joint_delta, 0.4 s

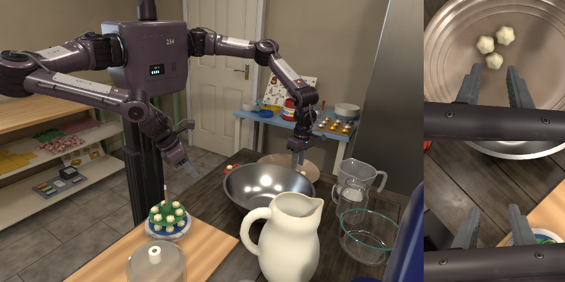R joints 88 63 -110 122 -39 -9 -99, 438 -121 153, 26 46 -85, 87 -50 0, 35. L joints 84 39 -115 62 -62 9 -73, 567 331 53, 0 0 -100, -18 -98 0, 30. Torso joints 910. Base. Camera 1023 -602 618, -65 63 -43, 70 72 0

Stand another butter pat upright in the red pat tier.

R500499500499500501500500 L489493498488510499498500 B500500500
